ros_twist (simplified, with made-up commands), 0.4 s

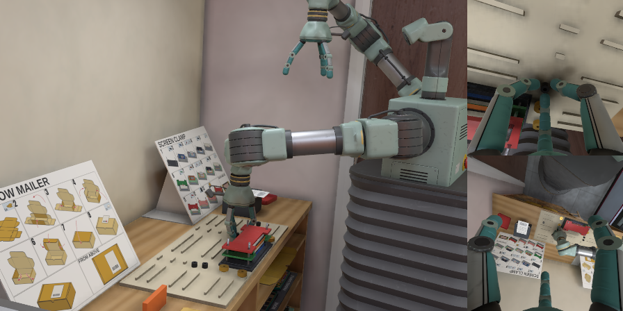R 382 2 512, 0 0 -100, 0 100 0, 142, tips 0 -82 147, 71 41 147, -71 41 147. L 501 192 26, 0 0 -100, 85 -53 0, 21, tips 0 19 147, 16 -9 146, -16 -10 146. Base. Camera -282 1517 577, 51 -84 -20, -85 -53 6

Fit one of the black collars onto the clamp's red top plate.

right_twist: {linear: {x: 0.000, y: 0.000, z: 0.000}, angular: {x: 0.00, y: 0.00, z: 0.00}}
right_gripper: {position: 0.142}
right_thumb: {thumb_x: 0.000, thumb_y: 0.000, thumb_z: 0.000}
right_index: {index_x: 0.000, index_y: 0.000, index_z: 0.000}
right_middle: {middle_x: 0.000, middle_y: 0.000, middle_z: 0.000}
left_twist: {linear: {x: -0.001, y: 0.001, z: -0.002}, angular: {x: 0.00, y: 0.00, z: 0.00}}
left_gripper: {position: 0.000}
left_thumb: {thumb_x: 0.000, thumb_y: -0.017, thumb_z: 0.000}
left_index: {index_x: -0.012, index_y: 0.006, index_z: 0.000}
left_middle: {middle_x: 0.012, middle_y: 0.008, middle_z: 0.000}
cmd_vel: {linear: {x: 0.000, y: 0.000}, angular: {z: 0.000}}
